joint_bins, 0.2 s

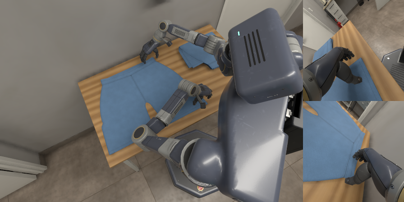R joints 59 57 -66 57 86 -72 -67, 552 -360 845, 2 4 -100, 61 79 4, 78, tips 15 1 124, 21 93 125, 4 93 125, -12 94 122, -27 95 107. L joints -15 51 -85 92 67 -62 -27, 151 -198 850, 1 1 -100, 60 80 1, 78, tips 15 0 124, 21 -93 125, 4 -93 125, -12 -94 122, -27 -95 107. Torso joints 587. Base. Camera 147 324 1794, 25 -38 -89, -90 -43 -7

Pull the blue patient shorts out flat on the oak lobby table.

125 128 130 120 130 130 121 207 128 128 128 128 128 128 128 128 128 128 128 128 128 128 128 126 126 126 124 127 129 125 207 128 128 128 128 128 128 128 128 128 128 128 128 128 128 128 128 128 128 128
